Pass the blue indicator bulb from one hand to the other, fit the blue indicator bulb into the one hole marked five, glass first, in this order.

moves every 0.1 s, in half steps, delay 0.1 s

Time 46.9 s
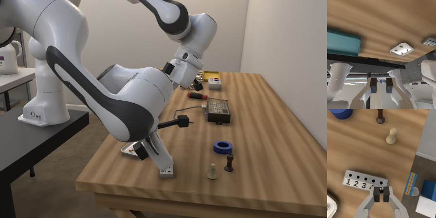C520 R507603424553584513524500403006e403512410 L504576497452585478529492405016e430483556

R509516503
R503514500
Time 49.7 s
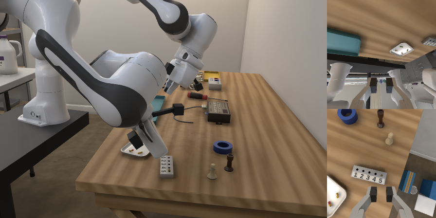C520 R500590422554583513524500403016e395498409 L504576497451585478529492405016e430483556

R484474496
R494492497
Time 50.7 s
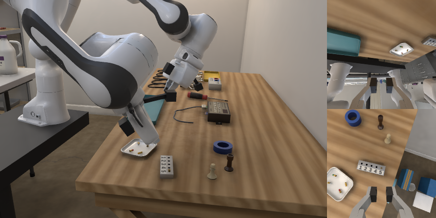C520 R497585421553584513524500403016e392495410 L503576497451585478529492405016e430483556

hold
hold
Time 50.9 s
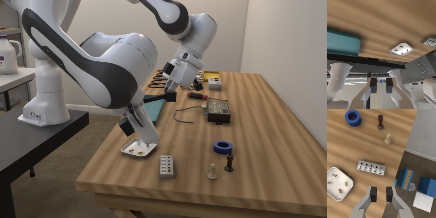C520 R497585421553584513524500403016e392495410 L503576497451585478529492405016e430483556

done
